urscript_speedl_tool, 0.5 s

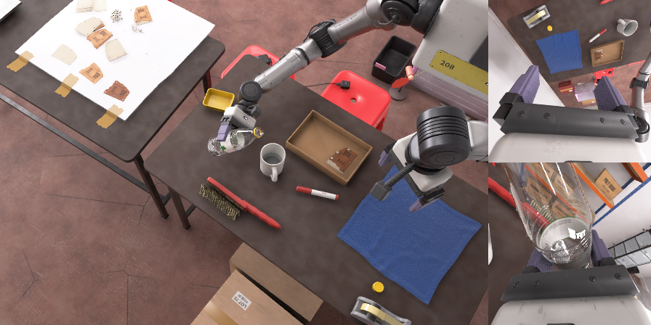R -45 1236 666, -35 18 -92, -70 -70 13, 60. L 303 779 337, -1 100 0, -43 -1 90, 94. Camera 1359, 0 90 43, 100 0 0

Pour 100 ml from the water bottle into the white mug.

speedl(in_tool([-0.058, 0.118, -0.130, -0.11, -0.20, 0.10]), a=5) # right
rq_move(100) # right
speedl(in_tool([0.000, 0.000, 0.000, 0.00, 0.00, 0.00]), a=5) # left
rq_move(0) # left
